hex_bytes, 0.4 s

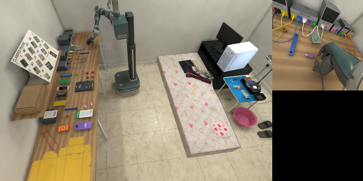R -649 1264 1737, -5 97 -22, -97 1 24, 10, tips 17 29 106, 18 65 108, 7 44 74, -10 40 66, -22 39 60. Base. Camera 1305, -1 80 60, 100 1 0

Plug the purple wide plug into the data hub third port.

84387B806843824708E68800800800800800800800800800800800800800800800800800800
